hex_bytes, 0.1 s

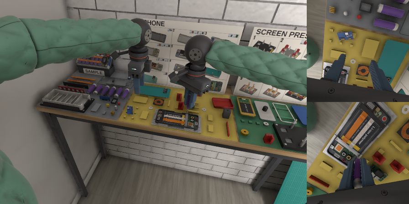R 147 417 531, 0 100 0, -64 1 77, 13. L -44 391 595, 0 100 0, 21 0 98, 51. Camera 488, 2 62 79, 100 -3 0

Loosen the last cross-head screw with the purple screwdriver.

801803810800800800FEE80080080080080080088C
